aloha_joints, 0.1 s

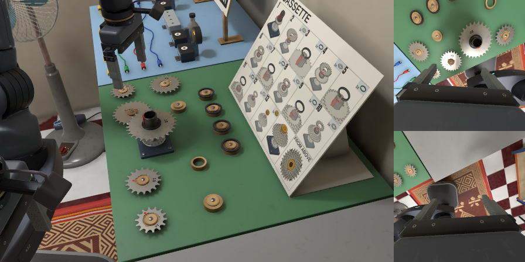R joints -2 0 2 90 -20 92 4, 372 -297 246, 0 0 -100, 0 -100 0, 110. L joints -7 0 0 105 -20 78 -1, 364 251 173, 0 0 -100, -23 -97 0, 110. Torso joints 408. Base. Camera 634 -540 665, -12 76 -64, 99 10 -7
[-0.129, 0.009, 0.001, 1.827, -0.351, 1.360, -0.022, 1.00, -0.038, 0.002, 0.034, 1.562, -0.348, 1.603, 0.065, 1.00, 0.408, 0.000, 0.000, 0.000]

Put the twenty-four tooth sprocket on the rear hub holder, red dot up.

[-0.078, -0.041, -0.049, 1.924, -0.362, 1.284, -0.203, 1.00, -0.038, 0.002, 0.034, 1.562, -0.349, 1.603, 0.065, 1.00, 0.408, 0.000, 0.000, 0.000]
